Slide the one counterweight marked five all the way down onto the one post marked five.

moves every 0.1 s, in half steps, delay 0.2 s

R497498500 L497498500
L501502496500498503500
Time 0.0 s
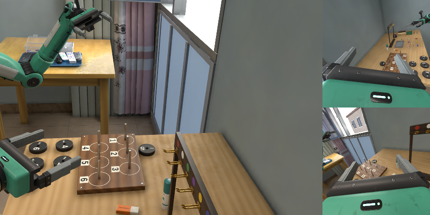C526 R457594387560507580579509439110e342624312 L448569551560507420425541448110e359639592

L507508490500494506500
L517516478502490510500
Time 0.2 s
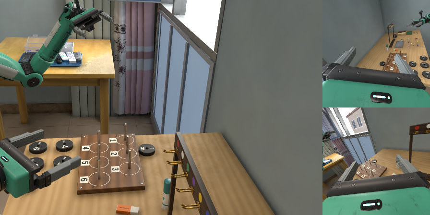C526 R457594387560507579579509439110e342624312 L448569551560508421425541447110e359639592

L525524466501486517495
L533532454503480524500
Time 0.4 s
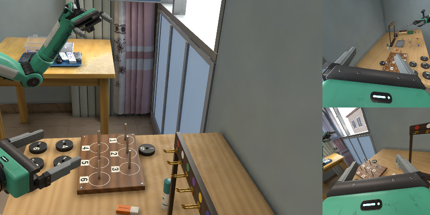C526 R456594387560507580579509439110e342624312 L450571549563511423426539445110e359639592

L537540447503476527493
L537544444504476528500e525492487
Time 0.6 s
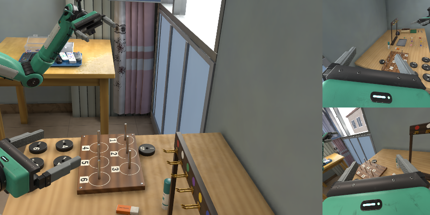C526 R457594387560507580579509439110e342624312 L454574544567517427427533440105e360638592

L537546444504476528500e531494480
L537546444504474528500
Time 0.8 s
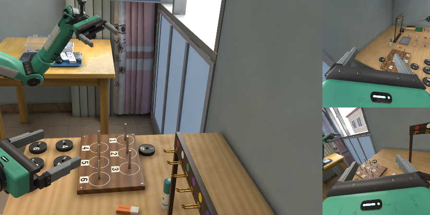C526 R456594387560507580579509439110e342624312 L458579538571525434429526434103e362637591

L534548444503474530495
L532550446503474530500
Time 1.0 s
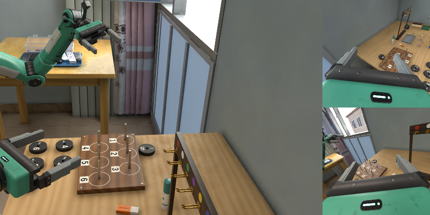C526 R457594387560507580579509439110e343624312 L462584532573533441433520428103e366636589

L532550446504476528500
L531552447504476528500
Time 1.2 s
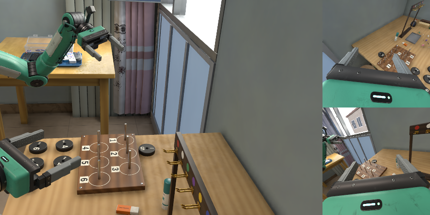C526 R457594387560507580579509439110e343624312 L466590526575542448438514422098e370635586

L530554449504476528496
L530554449503474530500e548492444
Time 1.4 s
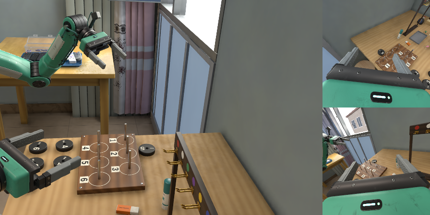C526 R457594386560507580579509439110e342624312 L470596520574550455444509417098e375634581

L528554450503474530500e549490439
L528554450504476528500e546490439
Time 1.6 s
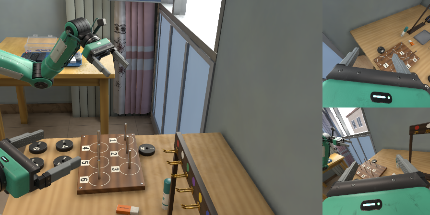C526 R457594387560507580579509439110e342624312 L473602515572559463452504413094e380633576

L529556453504476528495
L527556455504474528500
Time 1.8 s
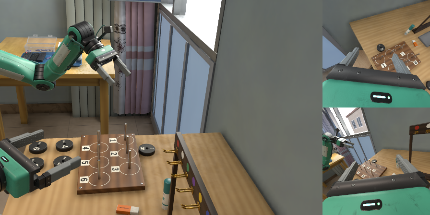C526 R457594386560507580579509439110e342624312 L477608509568567470460501409094e385632570

L527558455503474530500
L527560455503476530500e538474443
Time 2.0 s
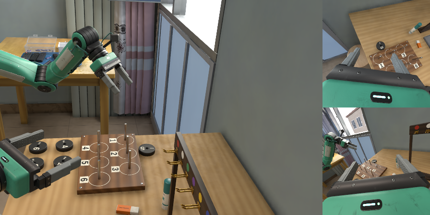C526 R457594387560507580579509439110e342624312 L480614504563574477468498405089e389631563

L527562457504476528496e536466451
L528562460504476528500e536458454
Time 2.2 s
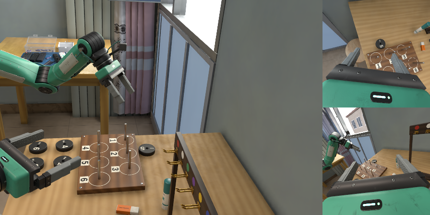C526 R457594386560507580579509439110e342624312 L483621499556581484477496403089e393628557

L528562463504476528497e536454451
L531564466503474530500
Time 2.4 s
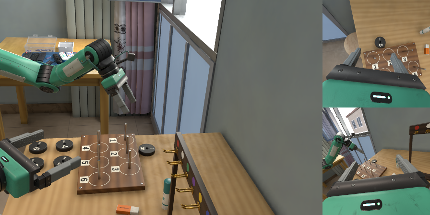C526 R457594387560507580579509439110e342624312 L487628495549587490487496401085e397624552

L531566469503474530500
L528560474503478527500
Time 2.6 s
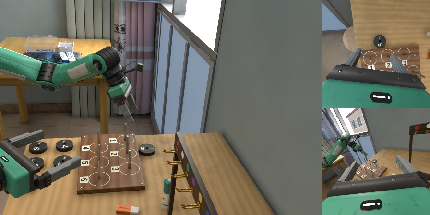C526 R457594387560507580579509439110e342624312 L490635491540592495497496400082e400620546

L523554480504482522500e522462434
L516540488502486515500e519462452
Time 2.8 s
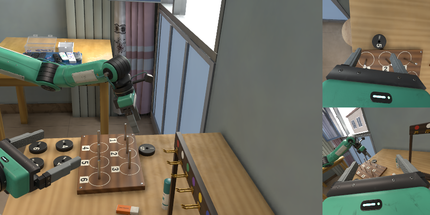C526 R457594386560507580579509439110e342624312 L494642488530595500506498400082e403617538

L512524495502490510497
L507514498500494506497
